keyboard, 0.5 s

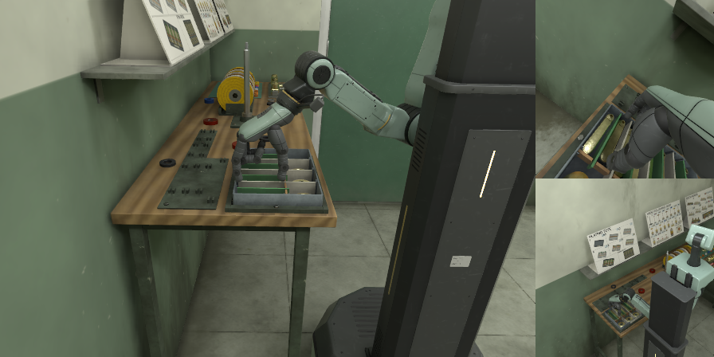R -13 348 762, 2 100 -6, -100 1 -8, 54, tips 20 5 149, 19 104 150, 8 53 90, -14 48 79. Base. Camera 407, 1 43 90, 100 -2 0

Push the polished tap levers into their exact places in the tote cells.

> a1 f1 s1 i1 q1 j1 x10 thumb 0 6 0 index 0 -6 0
